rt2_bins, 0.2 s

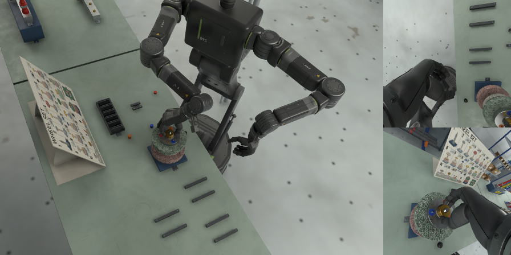R 483 66 1037, 0 -1 -100, 50 -87 1, 30, tips 15 24 124, 24 69 125, 6 69 125, -10 42 60, -21 40 54. L 392 320 1047, 8 -75 -66, 1 -66 75, 40, tips 15 -19 124, 21 -74 125, 4 -75 125, -12 -75 122, -28 -77 109. Base. Camera 1213 455 2294, -53 -21 -82, -52 85 11

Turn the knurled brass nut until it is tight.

0 128 128 128 128 128 136 181 127 125 129 128 130 129 128 129 129 128 128 127 128 129 126 128 128 128 128 128 128 149 128 128 128 128 128 128 128 128 128 128 128 128 128 128 128 128 128 128
